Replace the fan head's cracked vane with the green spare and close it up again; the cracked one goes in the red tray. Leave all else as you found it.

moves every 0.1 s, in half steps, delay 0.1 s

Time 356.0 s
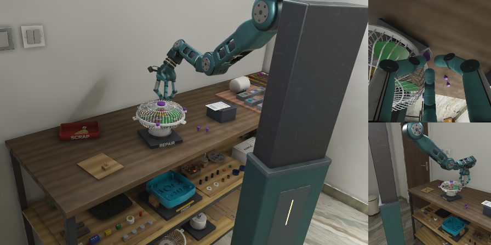C526 R488637600500600500587500550017t500484652i516509652m486508651e535578551

R506514505m498501501
R500522500
R497526496t500498500
R497528496t500497501
R499530497
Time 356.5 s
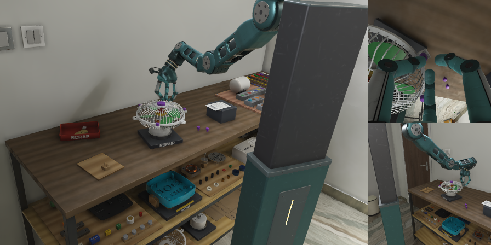C526 R488639601499600500586501550018t500485650i516509652m484509652e536577552

Rt500493504
Rt500491506
R504526502t500489506
Rt500488507
Rt500487507
Rt500486508
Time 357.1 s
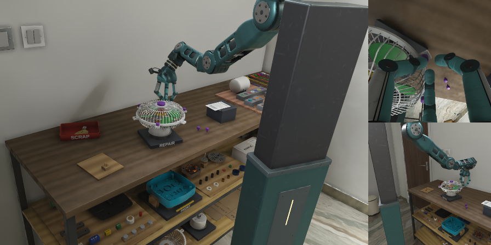C526 R488639600498600500586502550017t500487649i516509652m484509652e536577553

R504518502t500485507
R505510503t500484507
R505500503t500485506
R504492502t500486505
R501494498
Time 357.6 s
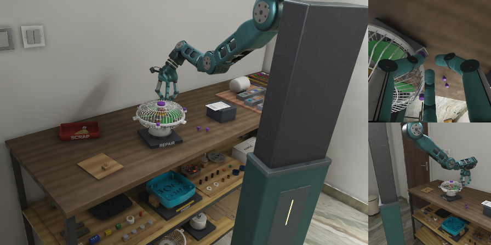C526 R489638601499600500587501550022t500479654i516509652m484509652e536578553

R499496497t500503499
Rt500510496
Rt500510496
Rt500506497
R500494500
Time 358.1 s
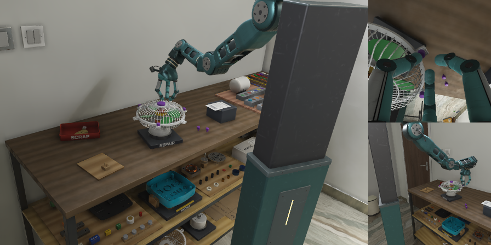C526 R489637601500600500587500550023t500478654i516509652m484509652e536578552

R503486499500502500500
R517478497500508500500
R535478493500518500500
R555486490500530500500
R573502485500538500500
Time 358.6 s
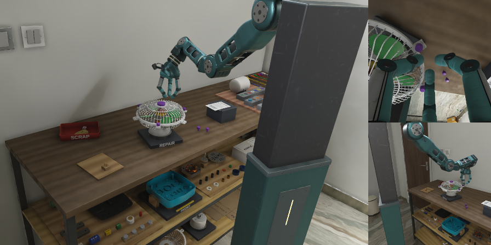C526 R492633601500600500590500544021t500480652i516509652m484509652e539581550

R581522485500542500500
R584540484498544499500
R580552484498542499500
R573562485500540500500
R564572488501536498500
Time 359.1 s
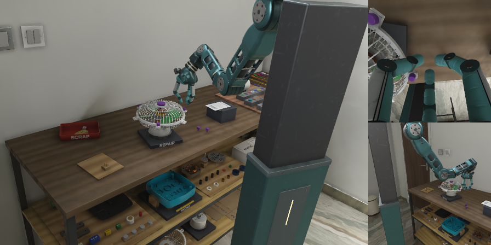C526 R513640597500600500600501508021t500480652i516509652m484509652e553595538

R557578489501532498500
R549574491501526498500
R540566491500520500500
R526548493500514500500
R515530497500508500500
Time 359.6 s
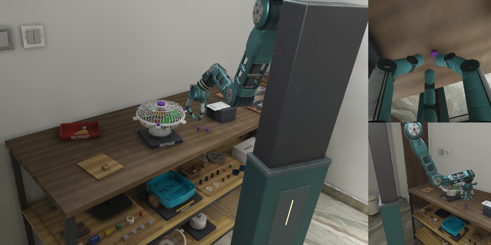C526 R528658595500600500598500481021t500480652i516509652m484509652e560601527

R507514499501504498500
R503506499
hold
hold
hold
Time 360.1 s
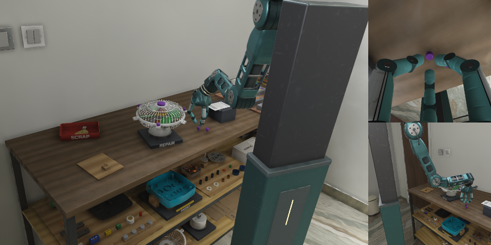C526 R530663594500600500597499477021t500480652i516509652m484509652e561602526

R499512502
R499524502
R500526500
R500522500
R500518500
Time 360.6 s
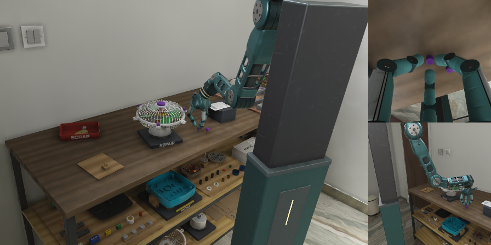C526 R530667594500600500597500477021t500480652i516509652m484509652e561602526

R500512500
R500506500
R500504500
hold
hold
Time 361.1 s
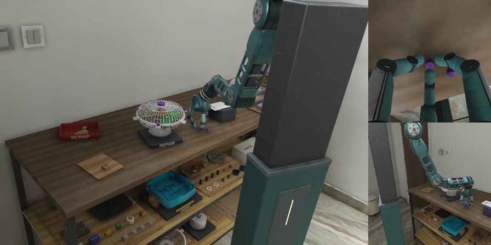C526 R530670594500600500597500477021t500480652i516509652m484509652e561601527

hold
Rt500505500i496498500m504498500
hold
Rt500505500i496498500m504498500
Rt500505500i496498500m504498500
Rt500505500i496498500m504498500
Rt500503499i496498498m504498498
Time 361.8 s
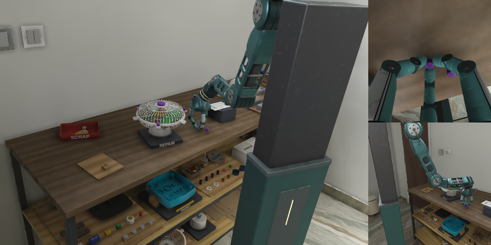C526 R530670594500600500597500477012t500486653i513507653m487507653e561601527

Rt500508495i489493493m511493493
Rt500514491i482489487m518489487
Rt500515491i480489487m520489487
hold
hold
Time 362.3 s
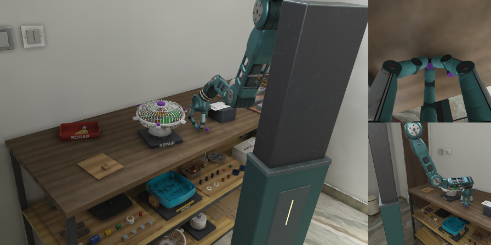C526 R530670594500600500597500477008t500488652i511506652m489506652e561601527

R498494499
R496484498
R493464496500498500500
R486444493500496500500
R476422490500494500500
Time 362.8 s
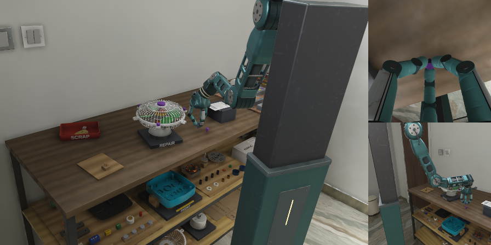C526 R529664594500600500597500478008t500488652i511506652m489506652e561602526

R468406488500492500500
R463400485500488500500
R455402482499488502500
R446408477497486501500
R439416474498482499500
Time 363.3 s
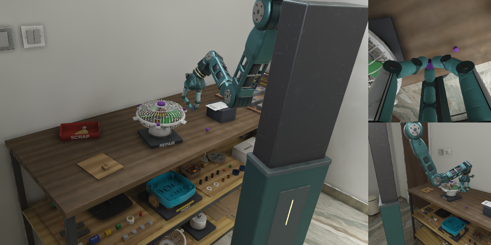C526 R519639589500600501599500487008t500488652i511506652m489506652e558601526

R428428470500480500500
R418442463500478500500
R410456456498476499500
R406466455497474501500
R405476454497472501500
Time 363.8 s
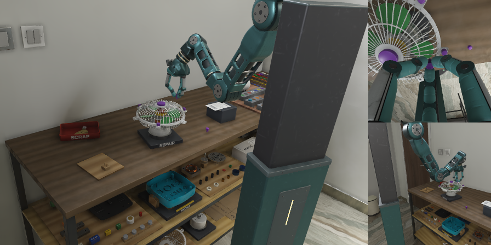C526 R498623579501600501600499507008t500488652i511506652m489506652e547597531

R404484451499472502500
R405498449500474500500
R406510447500474500500
R406520446499474502500
R410528447501474503500
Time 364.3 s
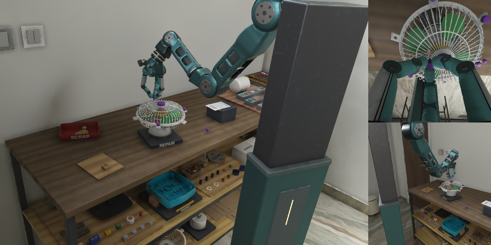C526 R473622565501600500595499532008t500488652i511506652m489506652e534593530

R426536456499478502500
R442540464499484502500
R466536478499490502500
R483528489
R495516497501498503500
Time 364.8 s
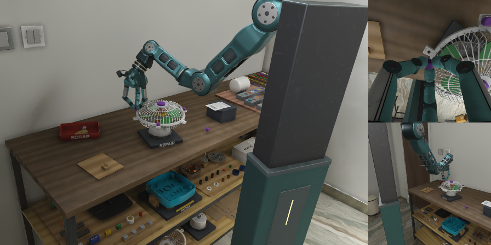C526 R458631555501600500589500546008t500488652i511506652m489506652e525589526

R498506499
hold
hold
hold
R504508500t500518490i477487484m524487483
R508516502t500518489i476487483m525486482
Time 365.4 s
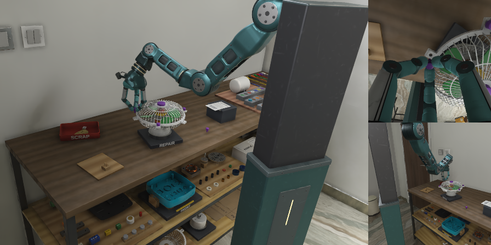C526 R457633555500600500589500546008t500488652i511506652m489506652e525590526

R506520501t500519489i476487482
R502518501i476487482
R500516500
R500512500
R500510500
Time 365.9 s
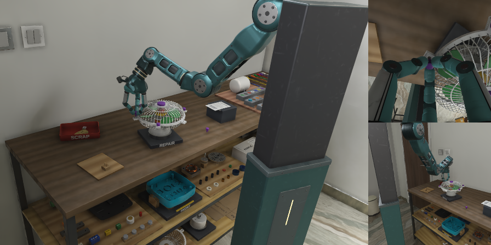C526 R458637555500600500589500546008t500488651i511506651m489506652e526591525

R500510500
R500512500
R501516498
R501520498
R500522500
